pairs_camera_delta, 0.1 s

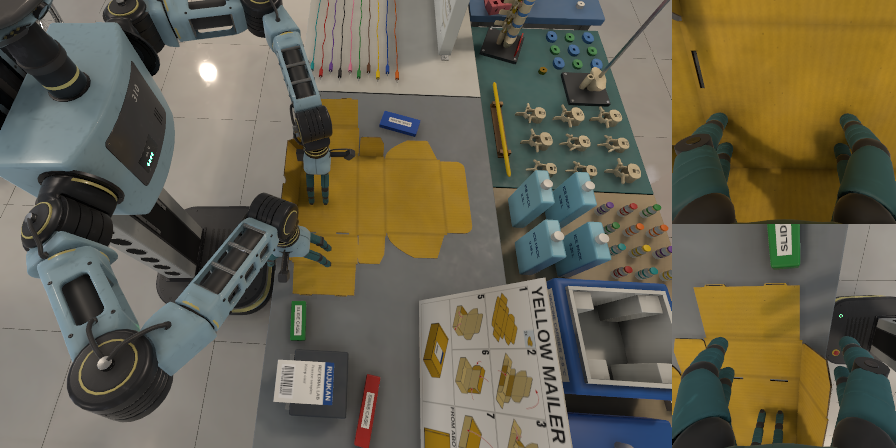R -86 72 801, 10 39 92, -99 1 11, 112, tips 19 -66 131, 19 66 131, -19 66 131, -19 -66 131. L -44 -123 936, 2 40 92, -3 92 -40, 112, tips 19 66 131, 19 -67 130, -19 -67 131, -19 66 131. Base. Camera 825, -1 -40 -92

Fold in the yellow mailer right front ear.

R: position x=+3 y=+2 z=+6 rotation rx=+0.0 ry=-0.1 rz=+0.0 thumb thumb_x=+0 thumb_y=+1 thumb_z=+1 index index_x=+0 index_y=+0 index_z=+0 middle middle_x=+0 middle_y=-1 middle_z=+0 ring ring_x=+0 ring_y=+0 ring_z=+1 | L: position x=+0 y=+2 z=+6 rotation rx=-0.1 ry=-0.1 rz=+0.1 grip=-1 thumb thumb_x=+0 thumb_y=+0 thumb_z=+0 index index_x=+0 index_y=+1 index_z=+0 middle middle_x=+0 middle_y=+1 middle_z=+1 ring ring_x=+0 ring_y=+0 ring_z=+0 | base forward=+0 left=+0 turn_left=+0.0
